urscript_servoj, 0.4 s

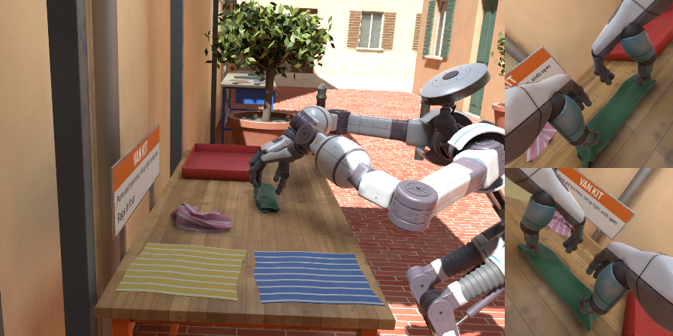R joints 126 37 -83 105 55 -64 52, 832 0 926, 16 6 -98, 91 38 17, 59, tips 21 18 153, 30 98 154, 6 98 155. L joints 113 49 -67 109 57 -67 39, 830 132 926, 17 -5 -98, -92 36 -18, 60, tips 21 -18 154, 30 -98 155, 5 -99 155. Torso joints 271. Base. Camera 881 1900 1459, 0 -97 -26, -100 -2 4
servoj([2.1911, 0.6487, -1.4486, 1.8405, 0.9642, -1.1254, 0.9057]) # right
rq_move(128) # right
set_thumb([0.021, 0.018, 0.153]) # right
set_index([0.030, 0.098, 0.154]) # right
set_middle([0.006, 0.098, 0.155]) # right
servoj([1.9808, 0.8481, -1.1754, 1.9008, 0.9876, -1.1703, 0.6798]) # left
rq_move(126) # left
set_thumb([0.021, -0.018, 0.154]) # left
set_index([0.030, -0.098, 0.155]) # left
set_middle([0.005, -0.099, 0.155]) # left
set_torso([0.271])
set_base([0.000, 0.000, 0.0000])

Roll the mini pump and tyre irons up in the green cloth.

servoj([2.1851, 0.6549, -1.4483, 1.8612, 0.9570, -1.1337, 0.9186]) # right
set_index([0.030, 0.097, 0.154]) # right
set_middle([0.006, 0.097, 0.155]) # right
servoj([1.9726, 0.8570, -1.1735, 1.9226, 0.9846, -1.1757, 0.6909]) # left
rq_move(125) # left
set_base([0.000, 0.000, 0.0001])
